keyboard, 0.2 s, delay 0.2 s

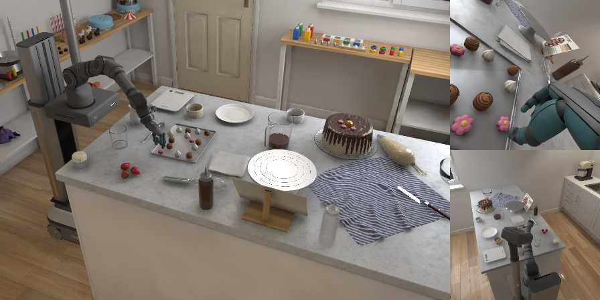R -284 1108 1645, 0 100 0, 75 0 -67, 19, tips 13 18 104, 13 61 106, 5 37 62. Base. Camera 1162, 1 57 82, 100 -1 0

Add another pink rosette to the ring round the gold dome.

> d2 f18 w3
